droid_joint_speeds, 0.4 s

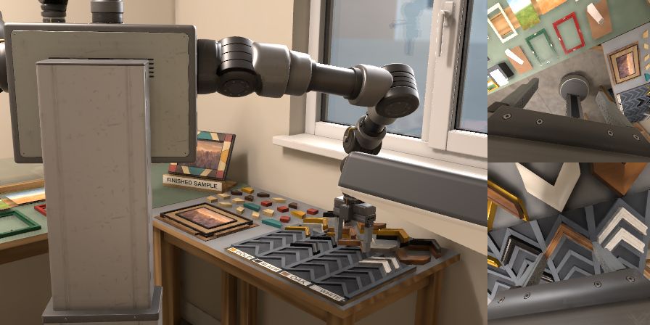R joints 48 82 -88 94 -50 -7 -28, 305 -605 39, -1 0 -100, -81 -59 0, 87. L joints 134 15 -133 76 -74 48 142, 587 236 498, 0 0 -100, 0 -100 0, 110. Torso joints 856. Base. Camera -1146 -184 619, 97 -8 -23, -8 -100 2

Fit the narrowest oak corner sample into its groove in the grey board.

[-0.03, -0.03, -0.01, -0.03, 0.04, 0.00, -0.01, 0.30, 0.00, 0.00, 0.00, 0.00, 0.00, 0.00, 0.00, 0.00, 0.000, 0.000, 0.000, 0.000]
